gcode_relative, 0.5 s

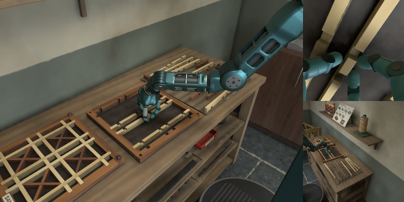R 511 244 28, 3 0 -100, -100 3 -3, 23, tips 0 -28 152, 14 8 152, -14 8 153. Base. Camera -88 831 745, 56 -57 -60, -72 -70 0

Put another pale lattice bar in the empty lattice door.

G91 G1 X0.8 Y-0.5 Z25.2 A0.1 B-0.3 C-0.5 S22.9
